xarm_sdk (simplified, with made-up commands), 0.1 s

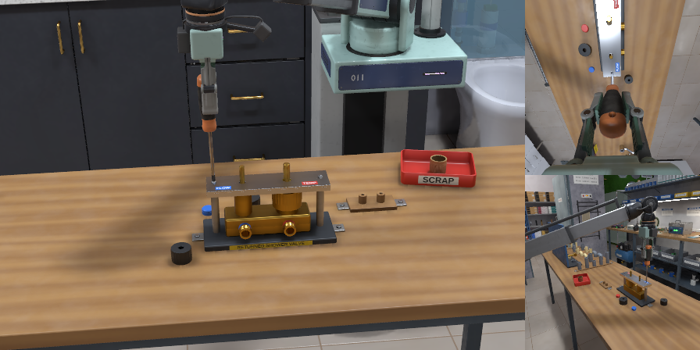R 833 -456 272, 0 -1 -100, 100 -1 0, 30. Base. Camera 2130 -461 798, -89 6 -46, 8 100 -2
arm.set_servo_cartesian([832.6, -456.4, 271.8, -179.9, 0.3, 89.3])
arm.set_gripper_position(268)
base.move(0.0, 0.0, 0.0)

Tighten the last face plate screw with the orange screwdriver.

arm.set_servo_cartesian([833.1, -456.4, 268.8, -179.9, 0.1, 53.3])
arm.set_gripper_position(188)
base.move(0.0, 0.1, 0.0)
